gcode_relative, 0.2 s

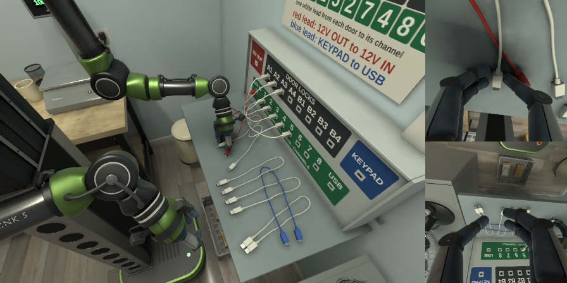R 250 -258 167, 37 8 -93, -21 98 0, 23, tips 0 -21 145, 12 19 146, -12 20 147. L 439 71 18, -5 2 -100, 6 -100 -2, 20, tips 0 19 146, 12 -18 146, -12 -18 146. Base. Camera 267 -428 657, 16 62 -76, 95 -30 -5

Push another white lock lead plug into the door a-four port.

T1 G91 G1 X0.0 Y0.0 Z0.0 A0.0 B0.0 C0.0 S23.3
T2 G91 G1 X0.0 Y0.0 Z0.0 A0.0 B0.0 C0.0 S19.2
T2 M100 (thumb) 0.0 -3.5 -0.5
T2 M100 (index) 0.0 1.7 0.0
T2 M100 (middle) 0.0 2.3 -0.1
